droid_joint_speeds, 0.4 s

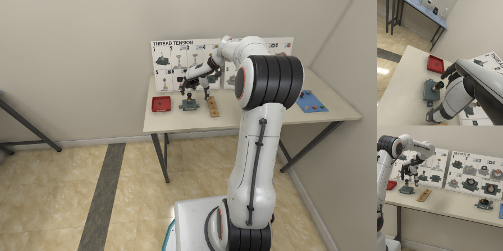R joints 9 27 84 19 75 -112, 684 36 99, 1 0 -100, 42 91 0, 79, tips 21 -2 177, 21 134 178, 9 61 105, -14 58 94, -31 55 85. Torso joints 440. Camera 19 147 642, 64 -8 -77, -12 -99 0

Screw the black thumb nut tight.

[-0.07, 0.11, -0.16, -0.05, 0.07, -0.03, 0.55, 0.000, 0.032, 0.000, 0.000, -0.028, 0.000, 0.000, 0.000, 0.000, 0.000, 0.000, 0.000, 0.000, 0.000, 0.000, 0.000]
